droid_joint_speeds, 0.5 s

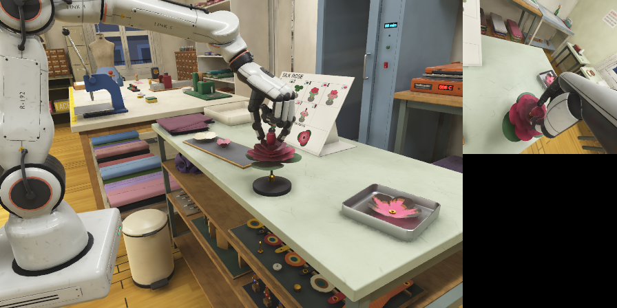R joints -14 5 99 -47 65 42, 630 72 162, -6 3 -100, 84 -54 -7, 17, tips 21 39 176, 21 94 178, 9 61 105, -14 57 93, -31 56 84. Torso joints 405. Base. Camera 364 -680 398, 19 92 -34, 97 -22 -6

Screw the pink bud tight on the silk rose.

[0.33, -0.11, 0.13, 1.20, -0.55, -1.76, 0.88, 0.000, 0.000, 0.000, 0.000, 0.000, 0.000, 0.000, 0.000, 0.000, 0.000, 0.000, 0.000, 0.000, 0.000, 0.000, 0.000, 0.000, 0.000, 0.000]
